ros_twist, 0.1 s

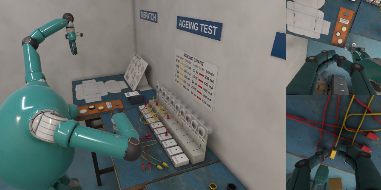R 359 -124 17, -3 -1 -100, 24 -97 1, 24, tips 0 -21 145, 12 20 146, -12 19 147. L 329 511 466, 0 0 -100, 0 -100 0, 0, tips 0 6 145, 12 -3 146, -12 -3 146. Base. Camera 36 -984 824, 44 78 -45, 86 -51 -3

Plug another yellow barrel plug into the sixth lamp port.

right_twist: {linear: {x: 0.000, y: 0.000, z: 0.000}, angular: {x: 0.00, y: 0.00, z: 0.00}}
right_gripper: {position: 0.008}
right_thumb: {thumb_x: 0.000, thumb_y: 0.024, thumb_z: 0.000}
right_index: {index_x: 0.000, index_y: -0.020, index_z: 0.000}
right_middle: {middle_x: 0.000, middle_y: 0.000, middle_z: 0.000}
left_twist: {linear: {x: 0.000, y: 0.000, z: 0.000}, angular: {x: 0.00, y: 0.00, z: 0.00}}
left_gripper: {position: 0.000}
left_thumb: {thumb_x: 0.000, thumb_y: 0.000, thumb_z: 0.000}
left_index: {index_x: 0.000, index_y: 0.000, index_z: 0.000}
left_middle: {middle_x: 0.000, middle_y: 0.000, middle_z: 0.000}
cmd_vel: {linear: {x: 0.000, y: 0.000}, angular: {z: 0.00}}
